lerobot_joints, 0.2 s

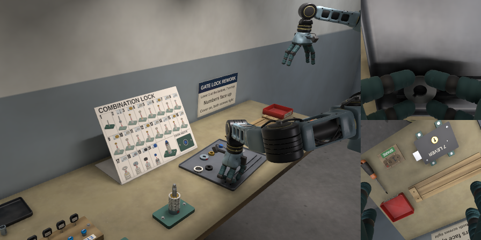R joints 146 32 -125 82 134 -98 -26, 471 -198 379, 0 0 -100, 44 90 0, 112, tips 19 -66 131, 19 66 131, -19 66 131, -19 -66 131. L joints 76 76 -97 112 -101 73 -44, 406 341 2, 0 0 -100, 14 -99 0, 8, tips 19 11 109, 19 -13 109, -19 -14 109, -19 14 109. Torso joints 656. Base. Camera -143 1153 660, 66 -64 -39, -69 -72 2
{"right_j1.pos": 146.1, "right_j2.pos": 32.4, "right_j3.pos": -125.4, "right_j4.pos": 81.5, "right_j5.pos": 133.9, "right_j6.pos": -98.2, "right_j7.pos": -26.2, "right_grip.pos": 100, "right_thumb_x.pos": 18.6, "right_thumb_y.pos": -65.9, "right_thumb_z.pos": 131.2, "right_index_x.pos": 18.6, "right_index_y.pos": 65.7, "right_index_z.pos": 131.2, "right_middle_x.pos": -18.6, "right_middle_y.pos": 65.7, "right_middle_z.pos": 131.2, "right_ring_x.pos": -18.6, "right_ring_y.pos": -65.7, "right_ring_z.pos": 131.2, "left_j1.pos": 76.2, "left_j2.pos": 76.4, "left_j3.pos": -96.7, "left_j4.pos": 112.3, "left_j5.pos": -101.2, "left_j6.pos": 72.6, "left_j7.pos": -44.3, "left_grip.pos": 7, "left_thumb_x.pos": 18.6, "left_thumb_y.pos": 11.0, "left_thumb_z.pos": 109.2, "left_index_x.pos": 18.6, "left_index_y.pos": -13.4, "left_index_z.pos": 109.3, "left_middle_x.pos": -18.6, "left_middle_y.pos": -13.7, "left_middle_z.pos": 109.1, "left_ring_x.pos": -18.6, "left_ring_y.pos": 13.6, "left_ring_z.pos": 109.1, "t1.pos": 656.1, "forward.pos": 0.0, "left.pos": 0.0, "turn_left.pos": 0.0}

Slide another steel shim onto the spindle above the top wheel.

{"right_j1.pos": 146.1, "right_j2.pos": 32.4, "right_j3.pos": -125.4, "right_j4.pos": 81.5, "right_j5.pos": 133.9, "right_j6.pos": -98.2, "right_j7.pos": -26.2, "right_grip.pos": 100, "right_thumb_x.pos": 18.6, "right_thumb_y.pos": -65.8, "right_thumb_z.pos": 131.2, "right_index_x.pos": 18.6, "right_index_y.pos": 65.7, "right_index_z.pos": 131.2, "right_middle_x.pos": -18.6, "right_middle_y.pos": 65.7, "right_middle_z.pos": 131.2, "right_ring_x.pos": -18.6, "right_ring_y.pos": -65.7, "right_ring_z.pos": 131.2, "left_j1.pos": 76.2, "left_j2.pos": 76.4, "left_j3.pos": -96.8, "left_j4.pos": 112.3, "left_j5.pos": -101.2, "left_j6.pos": 72.6, "left_j7.pos": -44.3, "left_grip.pos": 3, "left_thumb_x.pos": 18.6, "left_thumb_y.pos": 9.1, "left_thumb_z.pos": 108.2, "left_index_x.pos": 18.6, "left_index_y.pos": -10.4, "left_index_z.pos": 108.3, "left_middle_x.pos": -18.6, "left_middle_y.pos": -10.7, "left_middle_z.pos": 108.1, "left_ring_x.pos": -18.6, "left_ring_y.pos": 11.6, "left_ring_z.pos": 108.1, "t1.pos": 656.1, "forward.pos": 0.0, "left.pos": 0.0, "turn_left.pos": 0.0}
